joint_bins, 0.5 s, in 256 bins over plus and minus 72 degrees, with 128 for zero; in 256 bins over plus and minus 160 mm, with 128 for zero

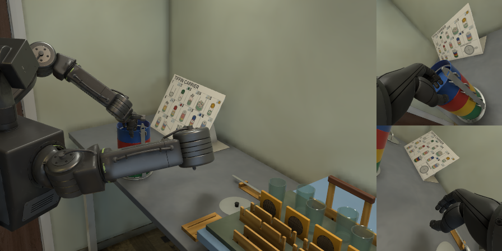R joints 108 50 -124 99 52 -34 65, 625 -229 128, 19 4 -98, 96 17 20, 26, tips 12 21 105, 17 58 105, 3 59 105, -10 59 102, -23 61 92. L joints 128 0 -133 95 80 -70 120, 578 30 206, 20 12 -97, -85 -46 -23, 24, tips 13 -21 105, 17 -58 105, 3 -58 106, -10 -58 102, -24 -60 92. Torso joints 675. Base. Camera -497 -924 820, 77 51 -38, 55 -83 2

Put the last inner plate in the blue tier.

122 131 127 108 143 118 128 83 128 128 128 128 128 128 128 128 128 128 128 128 128 128 128 139 160 127 152 112 139 111 78 128 128 128 128 128 128 128 128 128 128 128 128 128 128 128 129 128 128 128
